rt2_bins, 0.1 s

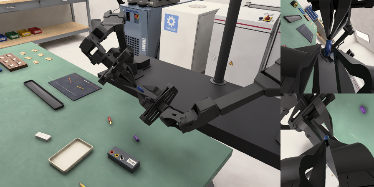R 424 -78 210, -38 66 -65, 45 -49 -75, 5. L 412 -49 187, -25 -97 5, -73 22 64, 26. Camera 920 371 587, -65 -55 -53, -65 76 0

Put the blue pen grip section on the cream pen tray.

0 128 128 128 128 128 128 255 128 129 128 128 128 127 101
